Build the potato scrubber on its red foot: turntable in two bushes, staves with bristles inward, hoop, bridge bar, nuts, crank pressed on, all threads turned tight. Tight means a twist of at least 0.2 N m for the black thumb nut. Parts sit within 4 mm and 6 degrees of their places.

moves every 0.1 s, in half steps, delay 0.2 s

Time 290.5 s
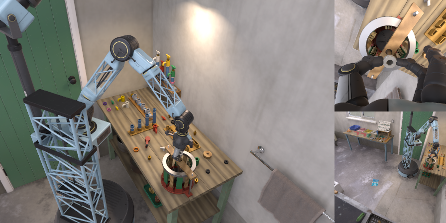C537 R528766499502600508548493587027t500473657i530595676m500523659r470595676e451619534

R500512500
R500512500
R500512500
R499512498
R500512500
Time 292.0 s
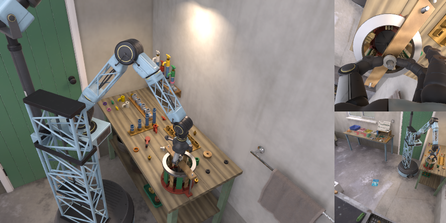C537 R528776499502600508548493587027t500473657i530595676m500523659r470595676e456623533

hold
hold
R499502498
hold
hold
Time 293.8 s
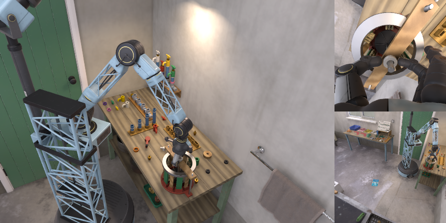C537 R528778499502600508548493587037t500468657i530599674m500529659r470599674e457624532

Ri500510493r500512491
Ri500508494r500509493
R500498500
R500488500i500503497r500502498
R500478500497500499500t500502500m500498500
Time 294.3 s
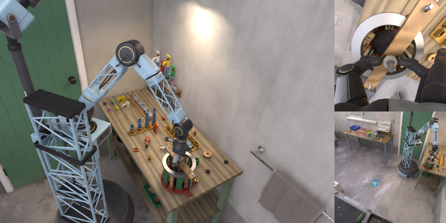C537 R528778499502600508548493587038t500468658i530622660m500530660r470622659e457624532

R500472500496500498500t500506500m500495500r500501499
R500476500496500498500t500509500m500492500
R502484499t500511500m500490500
Rt500503498i500502498m500494497r500501499
Rt500497500i500504497m500499500r500502498
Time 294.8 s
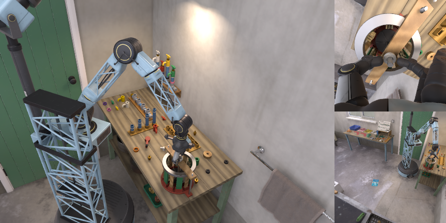C537 R528773499503600506548494588030t500472658i530621660m500525660r470622659e454622534

Rt500498500m500499500
Rt500502501m500498502
Rt500505500
Rt500505498i500499501m500494497r500502498
R498502501t500511495i500494505m500484491r500499501
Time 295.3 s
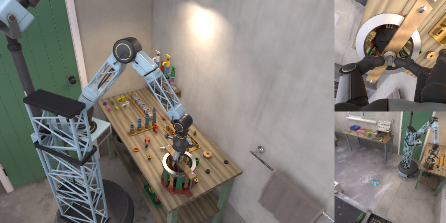C537 R528772499503600505548494588021t500475658i530624658m500519660r470622660e454621534

R500510500t500502500i500500499m500501500r500503497
R500518500t500501500i500498501m500498500r500502498
R499524498t500502499i500493506m500494498r500498502
R498528501i500493506r500493505
R498530501t500501501i500492506m500495500r500490507
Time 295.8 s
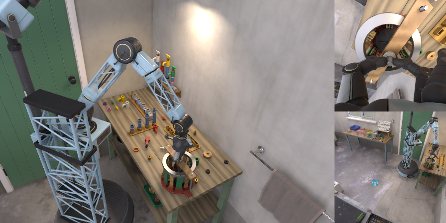C537 R528773499503600505548494588011t500481656i530622659m500515658r470621661e455622534

R498536501t500500502i500492506m500497501
R498544501t500502502i500492505m500494501r500492505
R498546501t500505500i500492505m500490498r500492505
Ri500492505m500488498r500492505
Rt500507500i500492505m500484495r500492504
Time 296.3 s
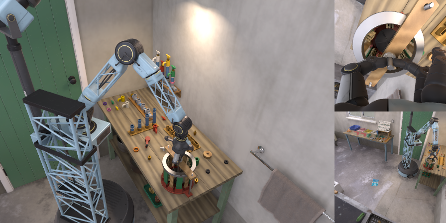C537 R529777499503600505548494588009t500482653i530610668m500514655r470610669e457624533

Rt500509500i500492504m500481494r500494503
Rt500509499i500495502m500480493r500495502
Ri500497501r500495502
R499524503t500505500i500501500m500489497r500498501
R499504503t500500501i500502499m500499500r500502499e500502504
